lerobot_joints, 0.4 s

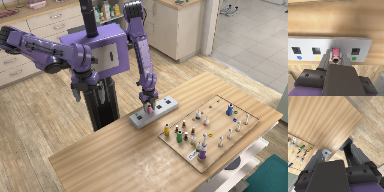R joints 152 28 46 94 109 104 -137, 475 -159 366, 0 0 -100, -57 -82 0, 94. L joints 150 -14 12 131 25 -21 2, 366 164 62, 0 0 -100, -3 -100 0, 38. Torso joints 787. Base. Camera 1244 -270 1004, -69 32 -65, 46 89 -5
{"right_j1.pos": 152.3, "right_j2.pos": 28.5, "right_j3.pos": 45.6, "right_j4.pos": 93.8, "right_j5.pos": 108.5, "right_j6.pos": 103.8, "right_j7.pos": -136.7, "right_grip.pos": 100, "left_j1.pos": 150.0, "left_j2.pos": -14.0, "left_j3.pos": 11.6, "left_j4.pos": 130.6, "left_j5.pos": 25.4, "left_j6.pos": -21.0, "left_j7.pos": 1.7, "left_grip.pos": 40, "t1.pos": 786.9, "forward.pos": 0.0, "left.pos": 0.0, "turn_left.pos": 0.0}

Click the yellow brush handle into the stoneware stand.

{"right_j1.pos": 152.1, "right_j2.pos": 28.3, "right_j3.pos": 45.6, "right_j4.pos": 93.4, "right_j5.pos": 108.5, "right_j6.pos": 103.9, "right_j7.pos": -136.9, "right_grip.pos": 100, "left_j1.pos": 156.5, "left_j2.pos": -11.2, "left_j3.pos": 9.5, "left_j4.pos": 122.7, "left_j5.pos": 21.6, "left_j6.pos": -38.0, "left_j7.pos": 5.5, "left_grip.pos": 46, "t1.pos": 786.4, "forward.pos": 0.0, "left.pos": 0.0, "turn_left.pos": 0.0}
